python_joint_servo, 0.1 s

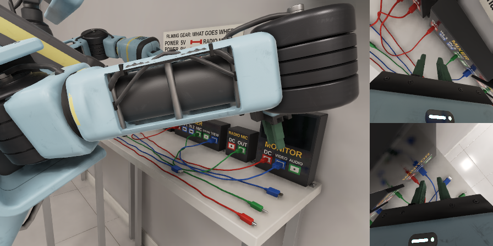R joints 144 52 -109 99 -96 83 -104, 583 -344 123, 31 -19 -93, -51 -86 0, 29. L joints 144 12 -109 88 -86 84 -72, 569 62 118, 31 22 -93, 57 -82 0, 29. Torso joints 379. Base. Camera 20 -603 309, 65 71 -25, 75 -66 5
right.servo_j([2.515, 0.914, -1.905, 1.730, -1.671, 1.457, -1.813])
right.gripper.move(0.029)
left.servo_j([2.517, 0.205, -1.907, 1.541, -1.502, 1.473, -1.260])
left.gripper.move(0.029)
torso.move(0.379)
base.move(0.000, 0.000, 0.000)

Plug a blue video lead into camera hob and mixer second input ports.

right.servo_j([2.527, 0.903, -1.914, 1.745, -1.671, 1.511, -1.651])
left.servo_j([2.544, 0.286, -1.937, 1.622, -1.481, 1.511, -1.107])
base.move(0.000, 0.000, 0.001)
